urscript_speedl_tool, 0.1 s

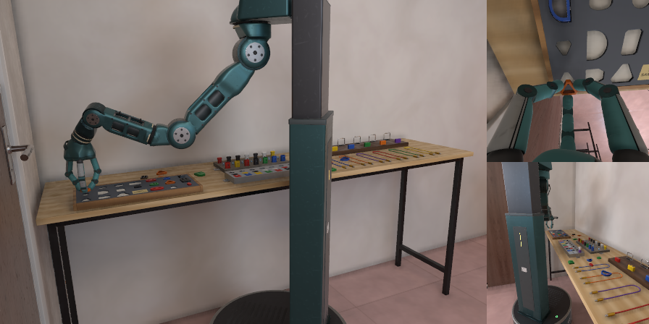R -524 360 1205, 1 100 0, 98 0 -20, 20, tips 0 -17 152, 17 10 153, -16 9 152. Base. Camera 426, -1 24 97, 100 3 0

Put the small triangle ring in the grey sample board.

speedl(in_tool([0.000, 0.000, 0.000, 0.00, 0.00, 0.00]), a=5)
rq_move(226)
set_thumb([0.000, 0.000, 0.000])
set_index([0.000, 0.000, 0.000])
set_middle([0.000, 0.000, 0.000])
set_base([0.000, 0.000, 0.00])
